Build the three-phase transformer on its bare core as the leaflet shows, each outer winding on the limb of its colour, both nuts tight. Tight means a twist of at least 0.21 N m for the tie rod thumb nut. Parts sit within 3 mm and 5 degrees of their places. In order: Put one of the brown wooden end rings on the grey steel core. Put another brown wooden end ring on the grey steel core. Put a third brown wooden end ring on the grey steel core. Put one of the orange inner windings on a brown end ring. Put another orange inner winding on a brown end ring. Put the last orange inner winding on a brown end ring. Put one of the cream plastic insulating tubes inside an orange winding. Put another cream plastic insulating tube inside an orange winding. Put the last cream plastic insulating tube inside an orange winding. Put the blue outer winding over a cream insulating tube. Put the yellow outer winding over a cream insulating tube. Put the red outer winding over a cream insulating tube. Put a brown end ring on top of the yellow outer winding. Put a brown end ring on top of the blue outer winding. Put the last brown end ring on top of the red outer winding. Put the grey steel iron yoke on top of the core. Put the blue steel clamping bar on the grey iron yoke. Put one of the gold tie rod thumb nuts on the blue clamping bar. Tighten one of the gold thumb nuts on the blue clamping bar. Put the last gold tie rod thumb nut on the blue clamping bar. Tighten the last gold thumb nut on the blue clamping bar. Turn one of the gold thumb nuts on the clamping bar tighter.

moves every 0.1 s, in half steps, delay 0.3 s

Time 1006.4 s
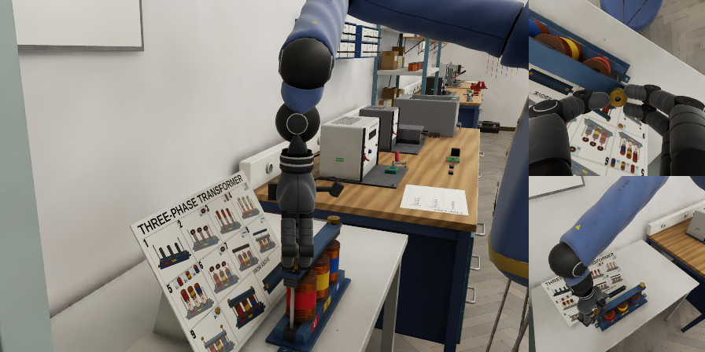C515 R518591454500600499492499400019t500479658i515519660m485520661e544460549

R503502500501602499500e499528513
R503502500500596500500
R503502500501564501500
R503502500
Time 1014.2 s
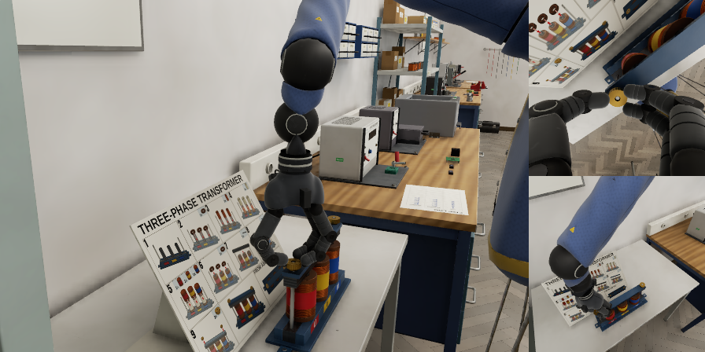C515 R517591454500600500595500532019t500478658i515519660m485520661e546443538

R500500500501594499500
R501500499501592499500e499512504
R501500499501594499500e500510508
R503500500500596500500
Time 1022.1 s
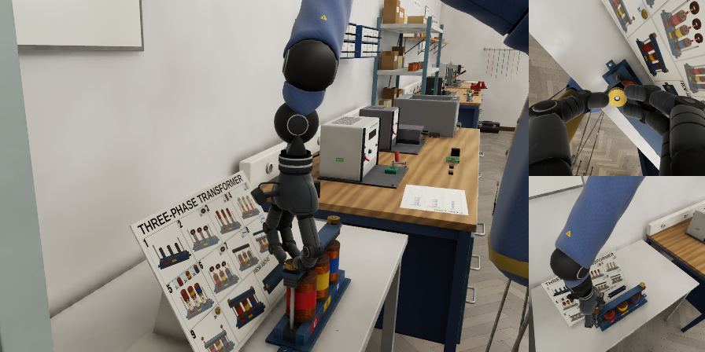C515 R517592453500600500465500594019t500478658i515519659m485520660e548431527

R500500497501602499500e493538529
R499500499500602500500t500506498i500495498m500493497
R499500499500602500500
R499502499501600499500t500507497e494536524
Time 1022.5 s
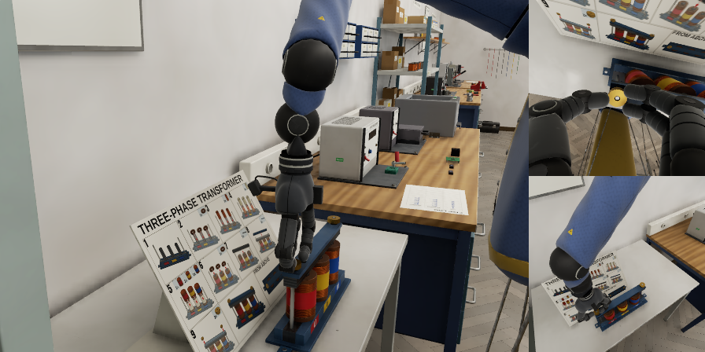C515 R517592453500600500537500593019t500478658i515519660m485520661e546437533

R499502499501602499500t500506497
R500502500501600499500
R500502500500602500500e497536527
R500502500500602500500t500505498
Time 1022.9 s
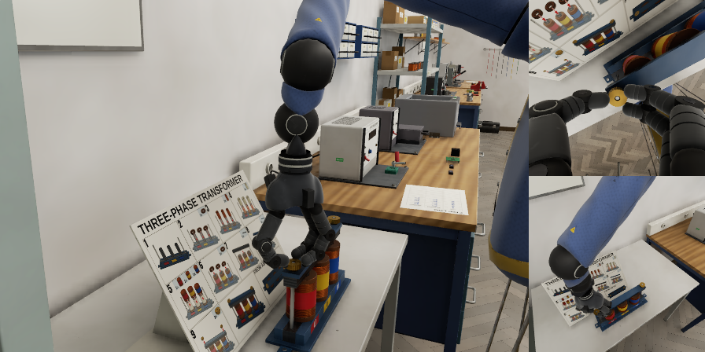C515 R517592454500600500590500544019t500478658i515519660m485520661e545445539

R500502500501600499500e498520511
R500502500501594499500e499510507
R500502500503590500500
R501502501503594500500e497530519
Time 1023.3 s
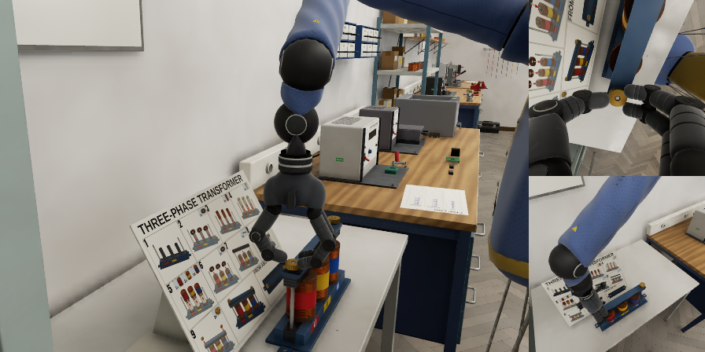C515 R517592454500600500596500473019t500478658i515519660m485520661e545451544

R501502501500600500500
R501502501500602500500e498534520
R503502500501602499500
R503502500501602499500e498532514
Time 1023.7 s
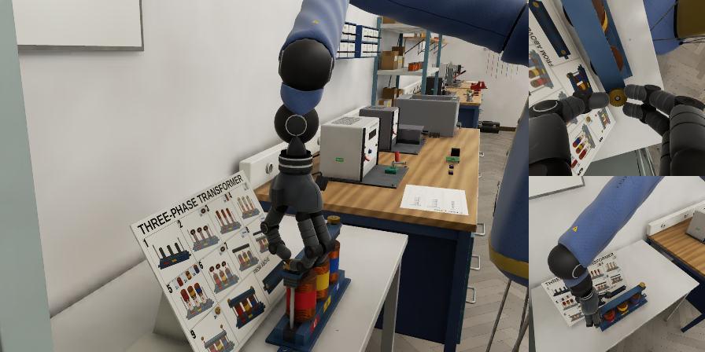C515 R517592454500600500558500418019t500478658i515519660m485520661e544455545

R503502500501602499500
R503502500501602499500
R503502500500600500500e499532513
R504502498501600501500
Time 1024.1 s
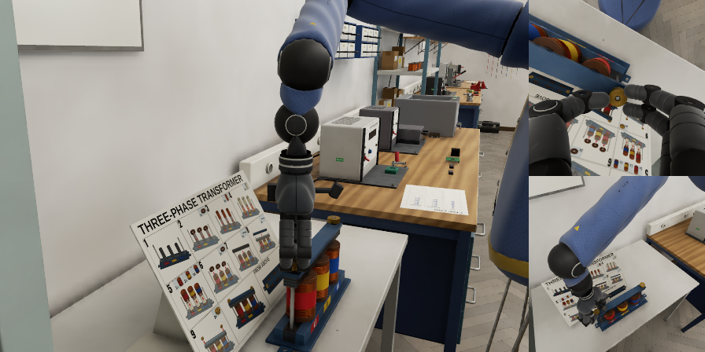C515 R517592454500600500488500401019t500478658i515519660m485520661e544461549

R504502498503600500500
R504502498501592499500e498530509
R504502498500558500500
hold
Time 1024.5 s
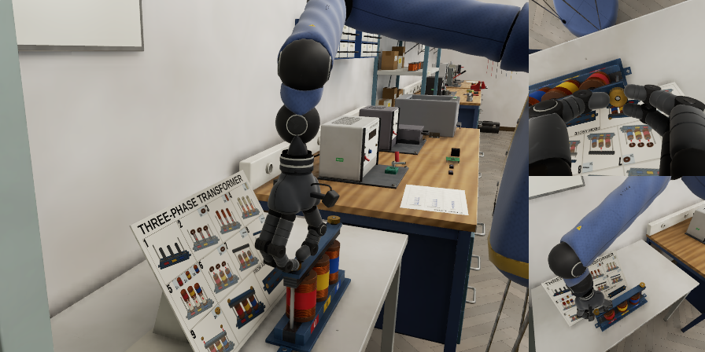C515 R518592454500600500425500434019t500478658i515519660m485520661e543468551

hold
R501498499500500500500
hold
hold
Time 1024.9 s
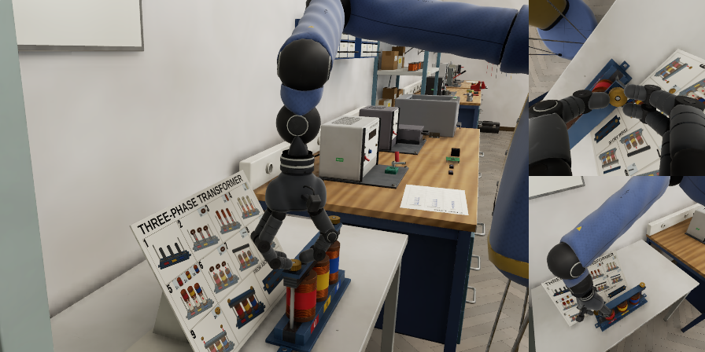C515 R518592454499600500404499473019t500478658i515519660m485520661e543471552

hold
Ri500494496
R501498499500500500500
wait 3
R503500500500496500500t500503499i500496498m500495498e503488500
R503502500500494500500t500501500i500499500m500499500e503478494
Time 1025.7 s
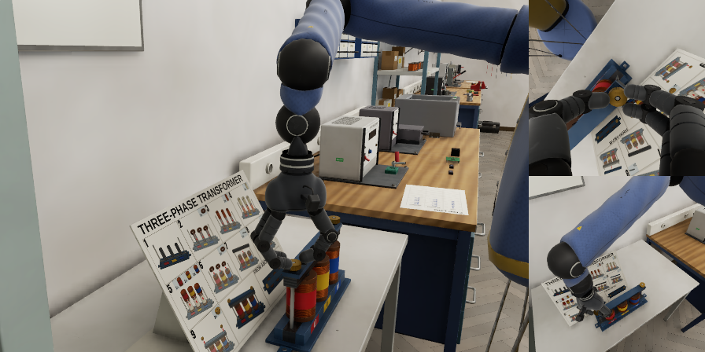C515 R518592454500600500403500474019t500478658i515519660m485520661e543471552

R503502500501494499500t500499500i500501500m500501500e501474490
R503502500501490499500t500497500i500503500m500503500e501474490
R503502500500456500500t500495500i500504500m500504500
R501498499499420501500t500495500i500504500m500505500e505470494
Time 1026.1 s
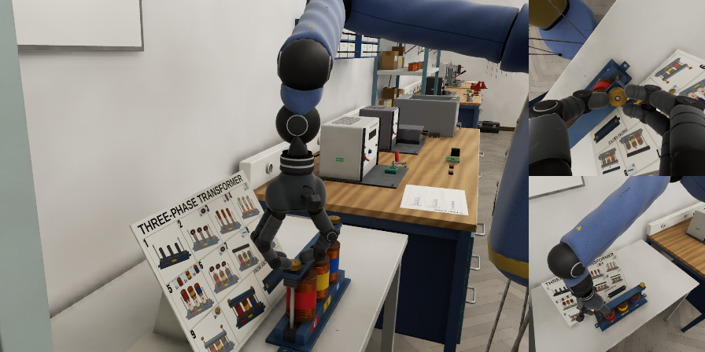C515 R518592454500600500404500472019t500478658i515519660m485520661e543469551

R501498499499402501500t500497500
R500496500500398500500i500502500
R499498499500398500500e504470490
R499498499500398500500i500501500m500500499
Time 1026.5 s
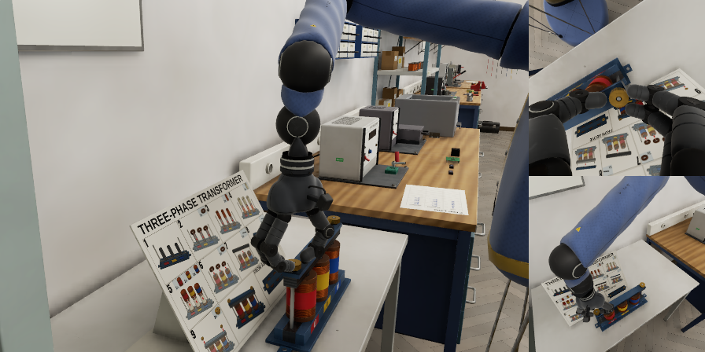C515 R518592454500600500422500438028t500473658i515524660m485525661e544463549

R499498499500402500500
R500498497500406500500e504472487
R499498499500410500500e503484494
R498496496499406501500
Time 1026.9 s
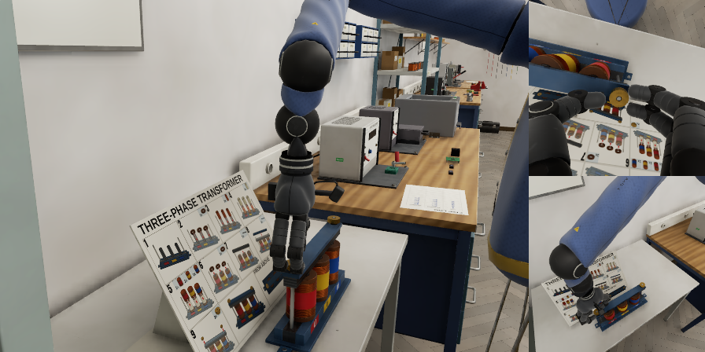C515 R518592454500600500475500403030t500472658i515525660m485526661e544456546

R500498497500402500500
R500498497500400500500
R498498496500398500500
R498498496499400501500e505470483
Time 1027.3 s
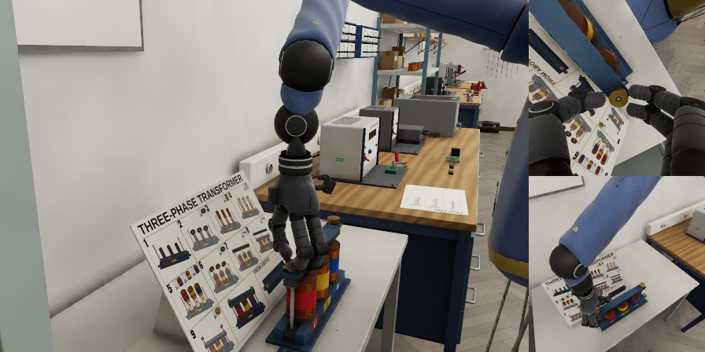C515 R517592454500600500550500413030t500472658i515525660m485526660e545452544

R500498494499400501500
R501498496499398501500
R501498496500398500500e504470477
R500498497500398500500
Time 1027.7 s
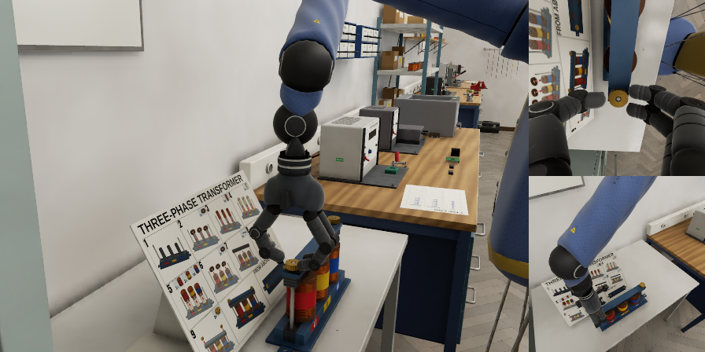C515 R517592454500600500595500469030t500472658i515525660m485526660e545446540

R501498496500400500500e506466473
R503498497499398501500
R503496497499398501500
R503496497499400501500e506470473
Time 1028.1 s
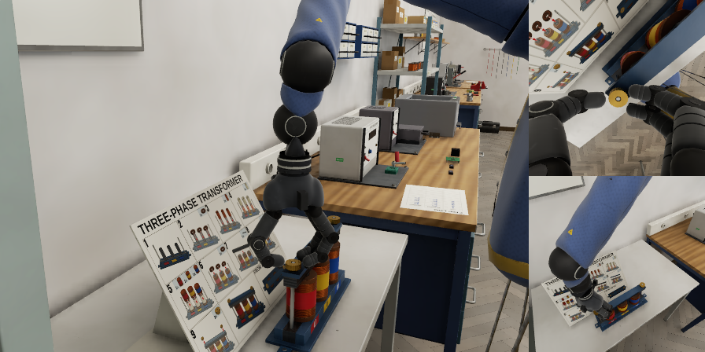C515 R517592454500600500595500532030t500472658i515525660m485526660e546439534

R503498497500400500500
R501498496500398500500
R503498497500398500500e508472470
R501496499499400501500
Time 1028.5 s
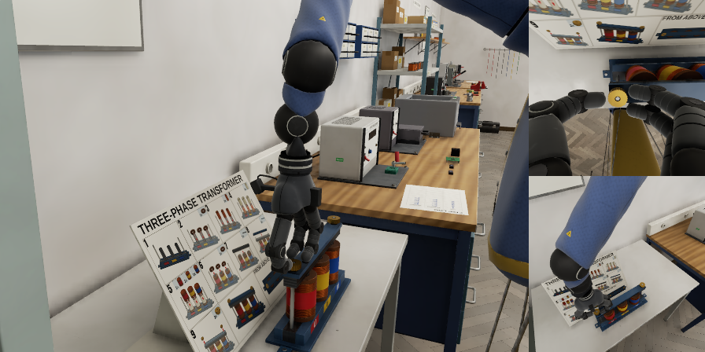C515 R517592453500600500548500587030t500472658i515525660m485526660e547432528

R504498498499400501500e508472467
R503498497500400500500
R501498499500398500500
R501498499500398500500e509476465
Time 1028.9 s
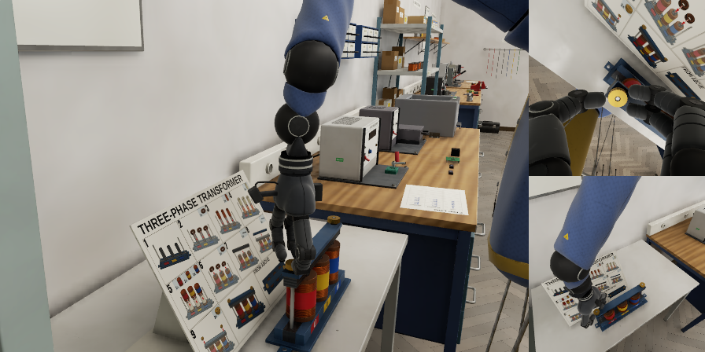C515 R517592453500600500468500595030t500472658i515525660m485526660e549425521

R501496501499404501500
R501496501499436501500
R501498499500474500500
hold
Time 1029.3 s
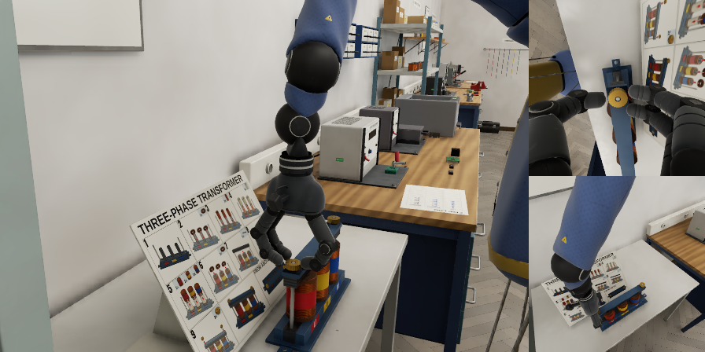C515 R518592453500600501413500549030t500472658i515525660m485526660e551419513

hold
Rt500504500i500496500m500497500
R503498497500502500500t500505500i500495500m500495500e493514523
R503498497500504500500i500495500m500495500e491522535
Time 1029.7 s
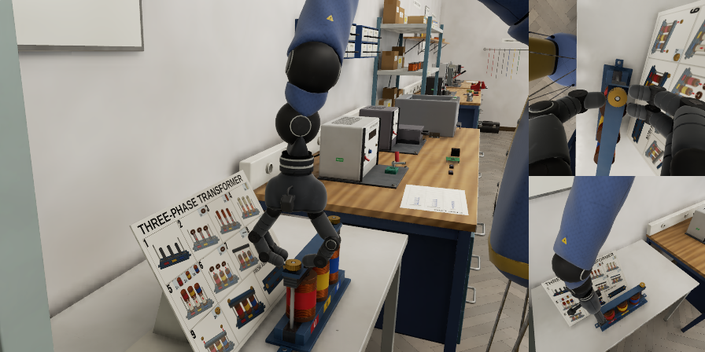C515 R518592453500600500405500531030t500472658i515525660m485526660e552417510

R501498499500510500500t500503500i500495500m500495500e492524536
R501498499500542500500t500503500
R501498499500578500500t500499500m500501500
R500500497500598500500t500502498i500497498m500497498
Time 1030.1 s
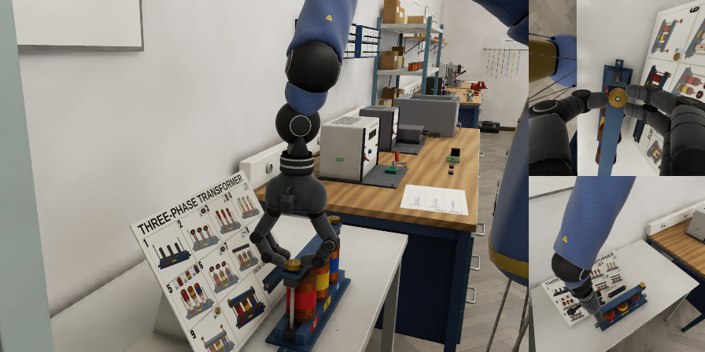C515 R518592453500600500406500533021t500477658i515521660m485521660e551419513

R500500497501602499500t500507496i500493496m500492496e489532536
R501500499501600499500t500510495i500492495m500490495
R503498497501602499500t500508496i500493496m500491496
R503498497500602500500t500509496i500492496m500490496e492534533
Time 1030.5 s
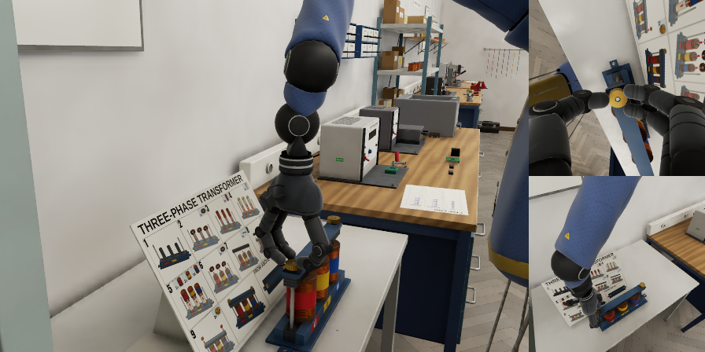C515 R517592453500600500430500572019t500478658i515518660m485521660e549425521

R503500497500602500500t500508497i500492497
R503500497503600500500t500507497i500493497m500491497
R503500497501600499500t500506497e493536529
R503500497500600500500i500494497m500492497
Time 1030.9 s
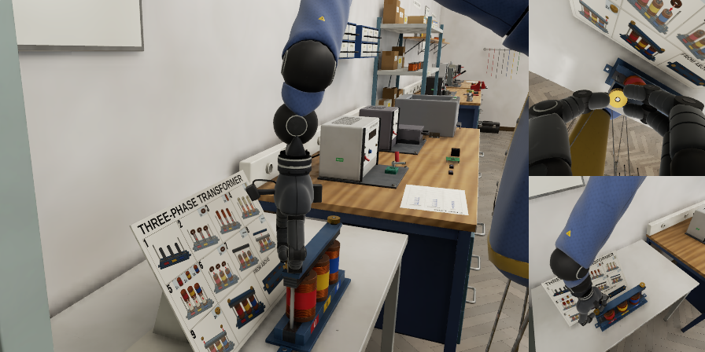C515 R517592453500600500497500600018t500479658i515518660m485521660e548432528

R503500497500602500500t500505498m500493497
R503500497501602499500i500495498e493538526
R501500496501602499500t500504498
R501500496501602499500i500496498m500494497e494534524
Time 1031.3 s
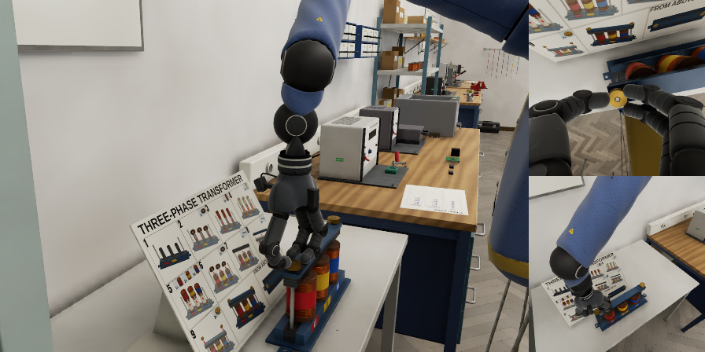C515 R517592454500600500571500571018t500478658i515518660m485521661e546438534

R501502496500600500500
R501502496500602500500
R500500497501598499500e495536520
R500500497501596499500
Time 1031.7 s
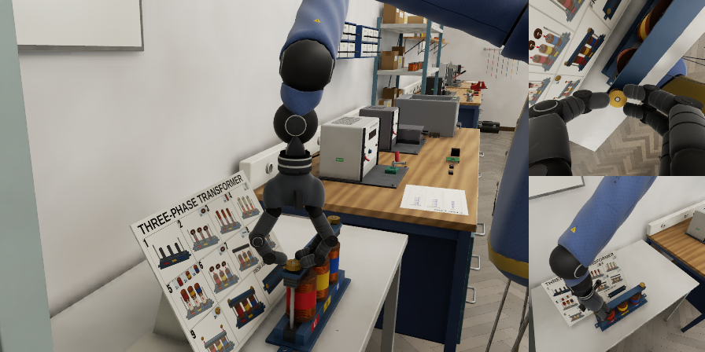C515 R517592454500600500599500514018t500478658i515518660m485520661e545445540

R500502497501592499500e499510504
R500500497500594500500m500493497
R500500497501598501500t500505498i500495497e498520511
R500500497500600500500
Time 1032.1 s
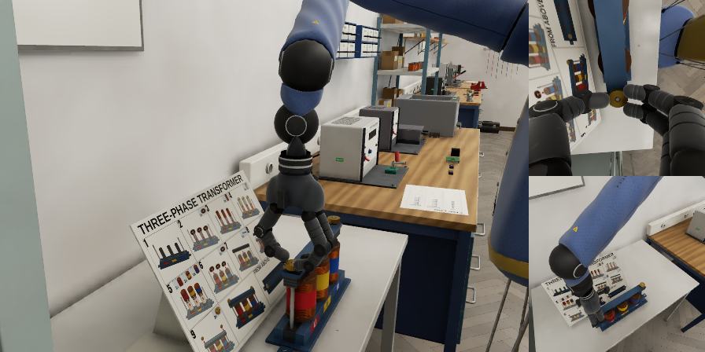C515 R517592454500600500584500446018t500478658i515518660m485521661e545452544

R500502497501600499500e495534514
R501502499501602499500
R500502497501604499500e496532513
R501502499500602500500
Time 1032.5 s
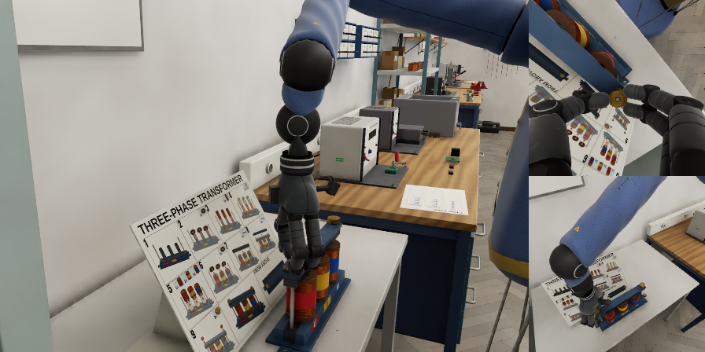C515 R518592454500600500521500402018t500479658i515518660m485521661e544456546

R501502499500602500500
R501502499501602499500e498534514
R501502499501602499500
R501502499501596499500
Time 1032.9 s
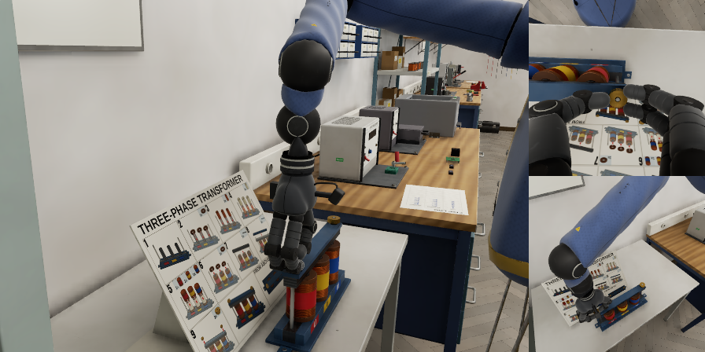C515 R518592454500600500457500410018t500479658i515518660m485521660e544462549

R503502500500564500500e500520508
R503502500500526500500
hold
hold
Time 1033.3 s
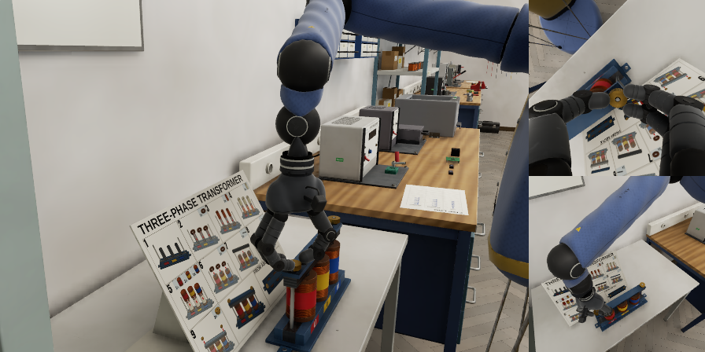C515 R518592453500600500406500467018t500479658i515518660m485521660e543469551

R501498499500500500500
hold
hold
hold
R501498499500500500500
